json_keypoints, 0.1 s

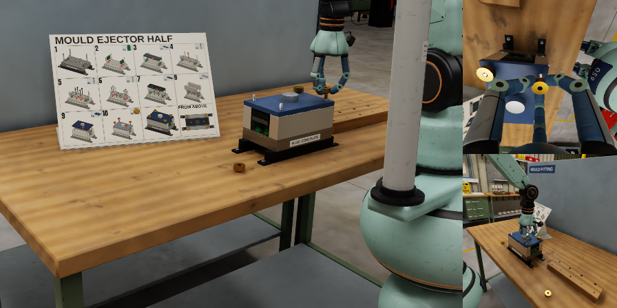R 354 -72 1062, -1 0 -100, -91 41 1, 19, tips 0 -16 144, 15 9 144, -17 9 145. Base. Camera -540 973 1380, 72 -60 -35, -63 -78 4
{"arm": {"points": [355.5, -72.6, 1182.2, 372.4, -80.4, 1062.1, 336.5, -64.4, 1062.4], "thumb": [0.0, -16.4, 144.5], "index": [15.0, 8.6, 144.4], "middle": [-17.0, 9.1, 145.1]}, "base": [0.0, 0.0, 0.000]}

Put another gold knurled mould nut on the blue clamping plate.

{"arm": {"points": [354.5, -76.0, 1178.2, 364.9, -80.8, 1058.2, 342.6, -71.2, 1058.3], "thumb": [-1.0, 7.6, 130.4], "index": [-15.8, -6.7, 122.4], "middle": [17.0, -10.8, 118.1]}}
